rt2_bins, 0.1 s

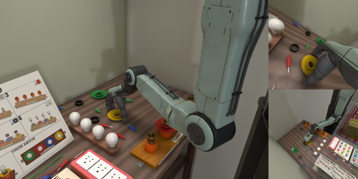R 443 -260 877, 1 -1 -100, 81 -59 2, 101, tips 19 -4 149, 31 116 150, 8 116 150, -13 49 80. Base. Camera 104 496 1447, 28 -83 -48, -95 -33 1

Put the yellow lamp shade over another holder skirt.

0 128 128 127 128 128 128 29 128 128 128 128 128 128 128 128 128 128 128 128 128 128 128
